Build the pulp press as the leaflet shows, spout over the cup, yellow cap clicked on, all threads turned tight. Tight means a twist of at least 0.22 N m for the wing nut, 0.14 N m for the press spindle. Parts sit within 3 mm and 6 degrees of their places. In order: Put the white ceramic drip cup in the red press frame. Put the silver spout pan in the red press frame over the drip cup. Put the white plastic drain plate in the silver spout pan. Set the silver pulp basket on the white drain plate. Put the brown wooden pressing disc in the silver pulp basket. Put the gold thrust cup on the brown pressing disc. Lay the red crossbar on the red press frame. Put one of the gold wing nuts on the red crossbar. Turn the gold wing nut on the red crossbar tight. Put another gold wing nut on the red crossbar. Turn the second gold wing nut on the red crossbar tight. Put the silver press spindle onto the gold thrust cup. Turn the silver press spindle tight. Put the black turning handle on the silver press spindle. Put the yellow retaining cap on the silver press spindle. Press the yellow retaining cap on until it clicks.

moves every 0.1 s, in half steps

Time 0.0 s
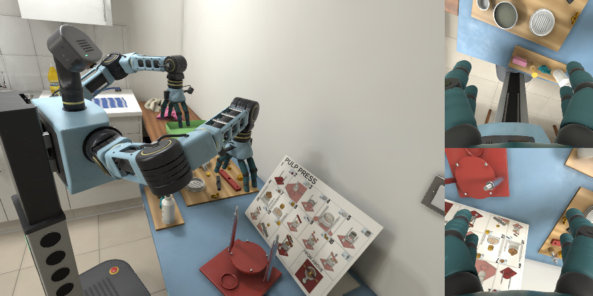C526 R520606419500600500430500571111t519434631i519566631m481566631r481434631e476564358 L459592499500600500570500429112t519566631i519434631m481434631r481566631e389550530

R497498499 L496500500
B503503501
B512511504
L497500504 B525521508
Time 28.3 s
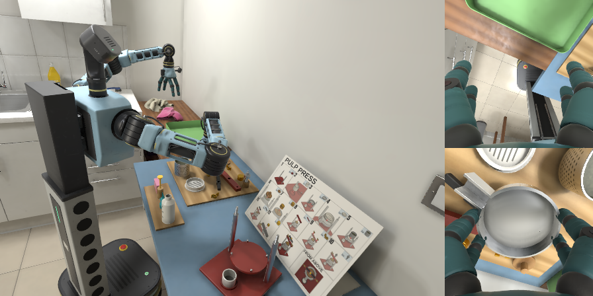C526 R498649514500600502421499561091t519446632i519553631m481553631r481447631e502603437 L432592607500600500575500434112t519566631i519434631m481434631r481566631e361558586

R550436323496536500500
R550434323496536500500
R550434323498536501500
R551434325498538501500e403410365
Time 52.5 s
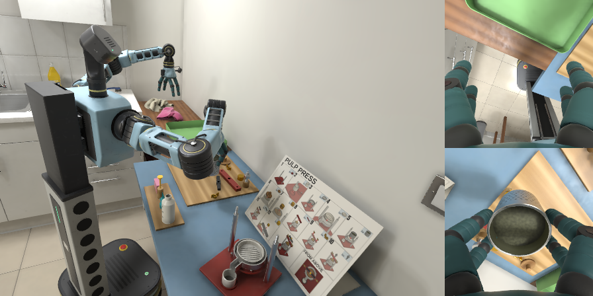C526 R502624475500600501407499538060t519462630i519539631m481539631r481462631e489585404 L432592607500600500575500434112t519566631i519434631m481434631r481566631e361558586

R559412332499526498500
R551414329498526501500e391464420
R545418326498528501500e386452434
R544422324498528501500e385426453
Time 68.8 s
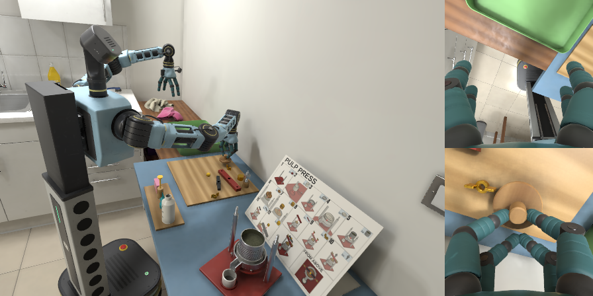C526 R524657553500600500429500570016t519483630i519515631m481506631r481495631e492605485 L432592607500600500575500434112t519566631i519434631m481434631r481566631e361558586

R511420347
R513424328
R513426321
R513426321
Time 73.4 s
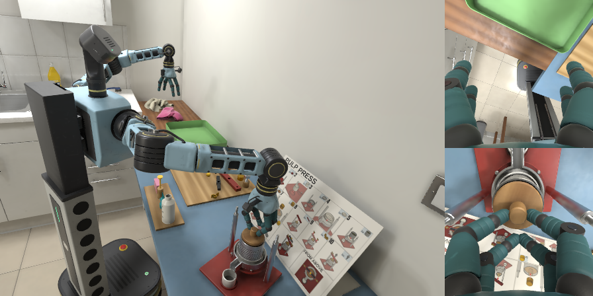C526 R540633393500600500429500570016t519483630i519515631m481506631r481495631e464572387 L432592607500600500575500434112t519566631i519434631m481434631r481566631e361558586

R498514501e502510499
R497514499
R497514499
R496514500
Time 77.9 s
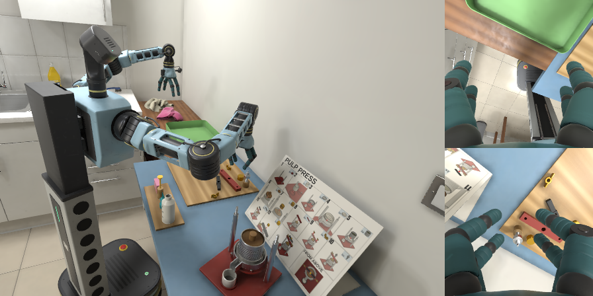C526 R531626479499600499410500544040t519472631i519528631m481528631r481472631e494589411 L432592607500600500575500434112t519566631i519434631m481434631r481566631e361558586

R518562670502476499500e562576655
R529578660502476499500e544564650
R535592650501476497500
R538602633501478497500
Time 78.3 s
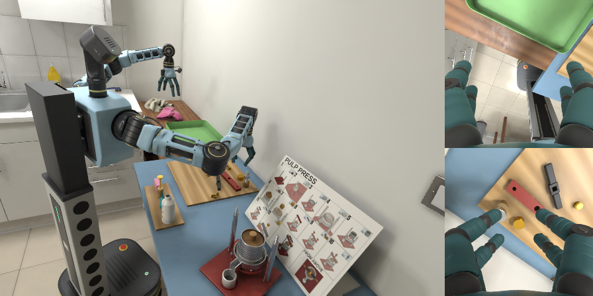C526 R535638503498600499405498533040t519472631i519528631m481528631r481472631e503600434 L432592607500600500575500434112t519566631i519434631m481434631r481566631e361558586

R535610610503482496500
R526608579502486495500
R515600544
R505578520
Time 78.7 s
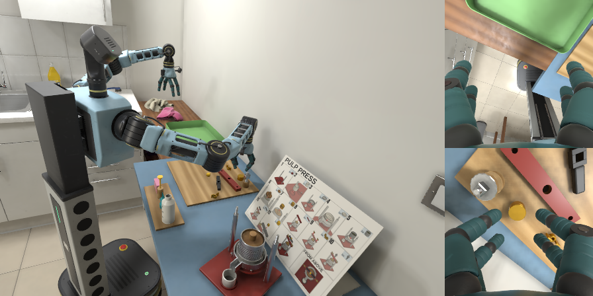C526 R539654516499600499403499526040t519472631i519528631m481528631r481472631e503606449 L432592607500600500575500434112t519566631i519434631m481434631r481566631e361558586

R502548504
hold
R501508497
R499502498
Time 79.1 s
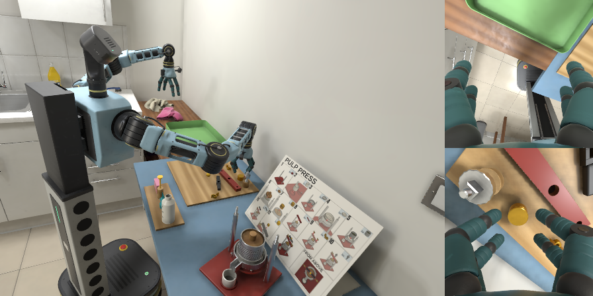C526 R540659516500600500403500525040t519472631i519528631m481528631r481472631e502608449 L432592607500600500575500434112t519566631i519434631m481434631r481566631e361558586

hold
hold
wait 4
R498516496t500504500i500495500m500495500r500504500
R498534496
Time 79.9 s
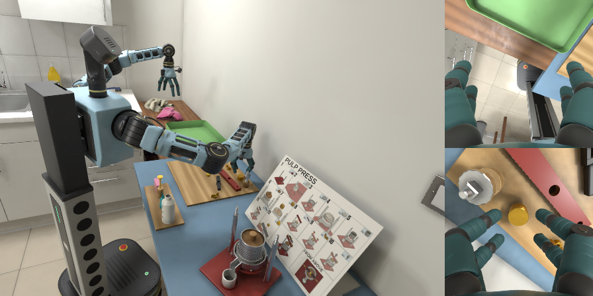C526 R540659516500600500403500525040t519472631i519528631m481528631r481472631e502608449 L432592607500600500575500434112t519566631i519434631m481434631r481566631e361558586

R498548496t500504500i500495500m500495500r500504500
R498550496t500504500i500495500m500495500r500504500
R498536496t500504500i500495500m500495500r500504500
Rt500504500i500495500m500495500r500504500
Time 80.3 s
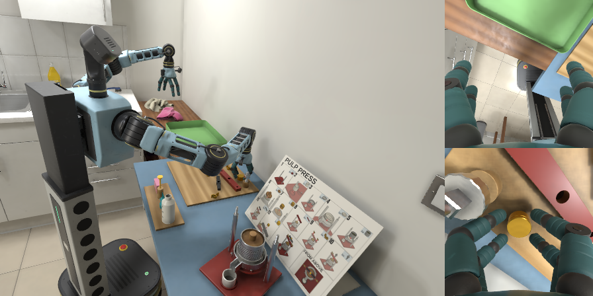C526 R540666516500600499403500525028t519477631i519522631m481522631r481477631e501611449 L432592607500600500575500434112t519566631i519434631m481434631r481566631e361558586

Rt500504500i500495500m500495500r500504500
Rt500504500i500495500m500495500r500504500
Rt500504500i500495500m500495500r500504500
Rt500504500i500495500m500495500r500504500
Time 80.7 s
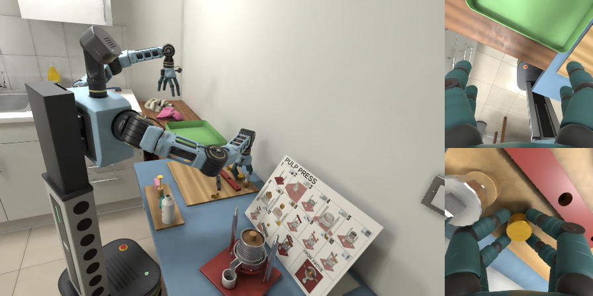C526 R540668516500600500403500525016t519483631i519515631m481516631r481482631e501611449 L432592607500600500575500434112t519566631i519434631m481434631r481566631e361558586

Rt500504500i500495500m500495500r500504500
Rt500504500i500495500m500495500r500504500
Rt500504500i500495500m500495500r500504500
Rt500504500i500500499m500495500r500501500
Rt500505500i500501499m500494499r500499500
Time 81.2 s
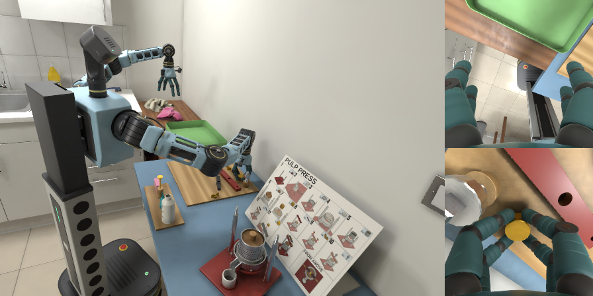C526 R540668516500600500403500525007t519488631i519511632m481511632r481486631e501611449 L432592607500600500575500434112t519566631i519434631m481434631r481566631e361558586

Rt500505500m500493499
Rt499506500
Rt499507499
Rt499506497i500494498m500491496r500507498
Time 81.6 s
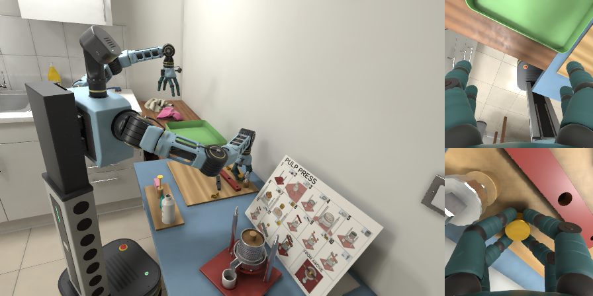C526 R540667516500600500403500525005t519491632i519512631m481510633r481485631e501611449 L432592607500600500575500434112t519566631i519434631m481434631r481566631e361558586

Rt499510495i500486495m500484492r500514495
R497494499t499513493i500481491m500478488r500519492
R497470499
R498436496
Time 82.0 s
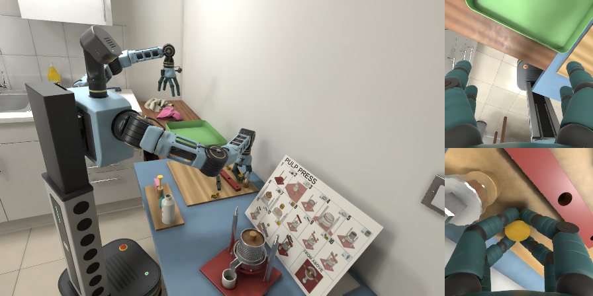C526 R540667516500600500403500525000t520493631i519508630m481507631r481489630e501611449 L432592607500600500575500434112t519566631i519434631m481434631r481566631e361558586

R498394483500504500500
R497362463500506500500
R496352430500512500500
R494356398501516502500
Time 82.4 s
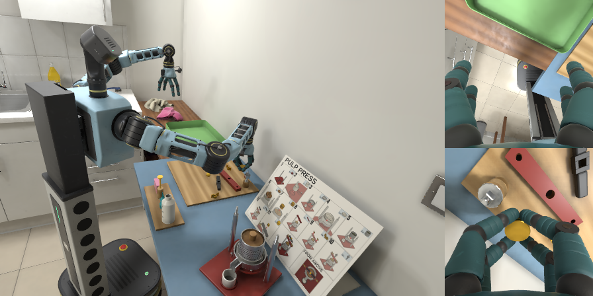C526 R540652513501600500404501527000t520493630i519508630m481507631r481489630e503605444 L432592607500600500575500434112t519566631i519434631m481434631r481566631e361558586

R493372369499520503500
R493386352499522503500
R491404339498524501500
R491422330498524501500
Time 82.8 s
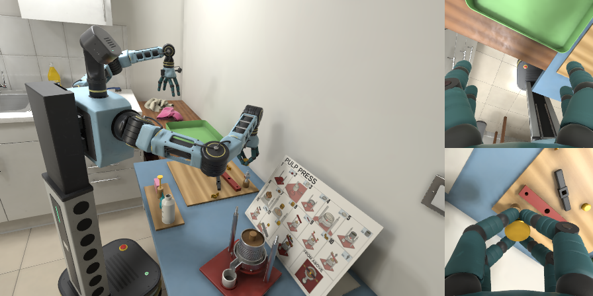C526 R539631491501600501408500538000t520493630i519508630m481507631r481489630e501597427 L432592607500600500575500434112t519566631i519434631m481434631r481566631e361558586

R489440322498524501500
R489454318498522501500
R489468313497520504500
R488478311499520503500
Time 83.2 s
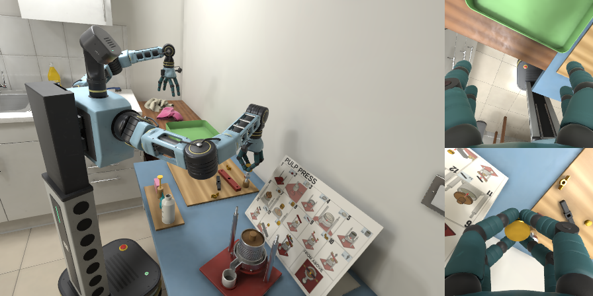C526 R539623463501600501413500549000t520493630i519508630m481507631r481489630e490585405 L432592607500600500575500434112t519566631i519434631m481434631r481566631e361558586

R488486311498520501500e394422410
R488490311498520501500e395438425
R489492313498520501500
R491496312498520501500
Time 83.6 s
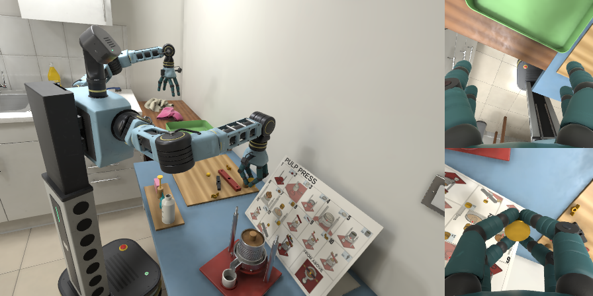C526 R538622434500600500418500558000t520493630i519508630m481507631r481489630e474574392 L432592607500600500575500434112t519566631i519434631m481434631r481566631e361558586

R491498312498520501500
R489500313498520501500
R489508322499520498500
R489518335497518499500e465502484
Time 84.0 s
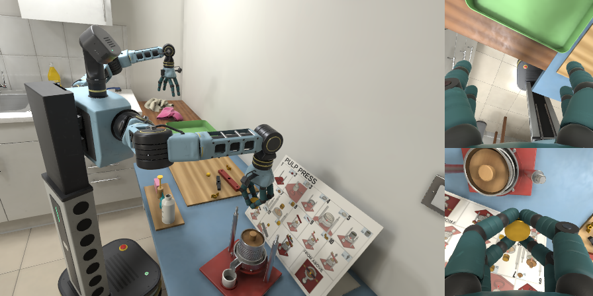C526 R537622406499600501425499566000t520493630i519508630m481507631r481489630e463570387 L432592607500600500575500434112t519566631i519434631m481434631r481566631e361558586

R492538377
R495552422497508499500
R496546464
R498530487
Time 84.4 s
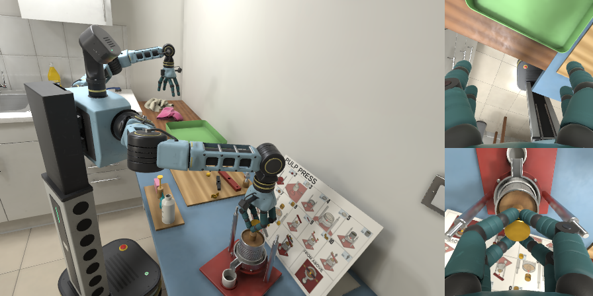C526 R537629390500600501429499570000t520493630i519508630m481506631r481489630e460572385 L432592607500600500575500434112t519566631i519434631m481434631r481566631e361558586

hold
R497504499
hold
hold
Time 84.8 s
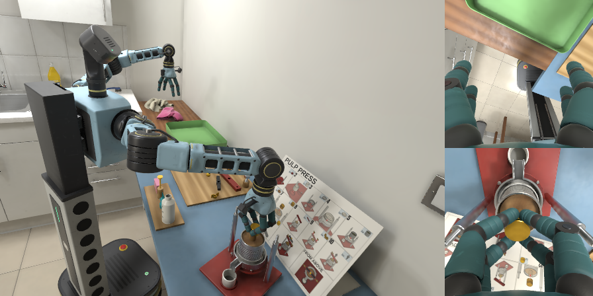C526 R537631390500600500429500571000t520493630i519508629m481506631r481489630e460572385 L432592607500600500575500434112t519566631i519434631m481434631r481566631e361558586

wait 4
R496496502
hold
hold
R496498500
R496498500
hold
hold
